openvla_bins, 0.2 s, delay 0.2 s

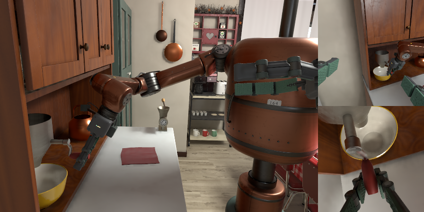R -264 190 766, -49 86 10, 0 -11 99, 23. L 138 -42 412, -95 3 32, 32 10 94, 138. Camera 568, 3 -97 -25

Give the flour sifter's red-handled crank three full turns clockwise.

128 127 113 128 128 128 35 128 128 128 128 128 128 255
